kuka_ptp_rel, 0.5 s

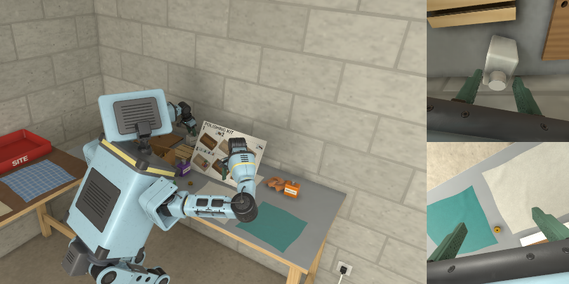R joints 145 66 -81 116 112 -112 55, 411 -329 193, 0 0 -100, 1 100 0, 110. L joints 130 29 -93 43 92 -76 7, 753 336 87, 33 -4 -94, 12 99 0, 52. Torso joints 327. Base. Camera -645 -1161 1137, 64 60 -48, 70 -71 6

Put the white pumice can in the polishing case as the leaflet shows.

L: PTP_REL {A1 -0.07, A2 0.48, A3 0.18, A4 0.64, A5 0.03, A6 0.40, A7 0.20}
L: GRIP(39.0)
